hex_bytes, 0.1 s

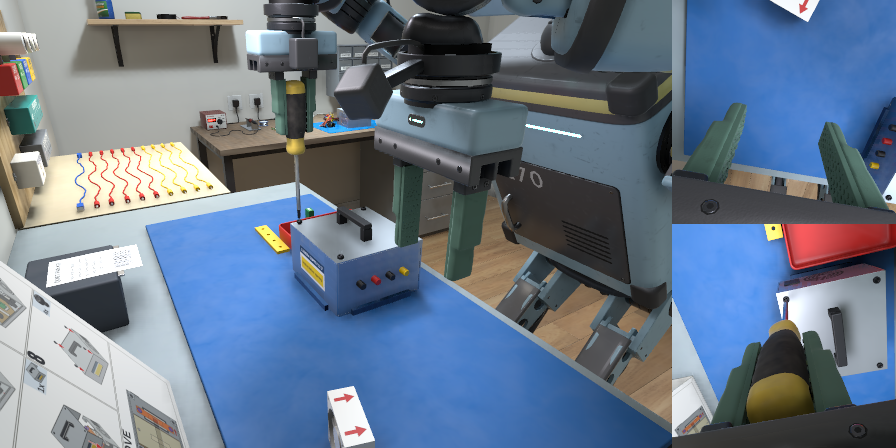R -60 115 614, -2 100 2, 87 1 50, 29. L 78 163 321, 0 100 1, -48 -1 88, 55. Base. Camera 365, 0 40 92, 100 1 0

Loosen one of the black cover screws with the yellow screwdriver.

800800800800800800FFF8008008008008008007F5800800800
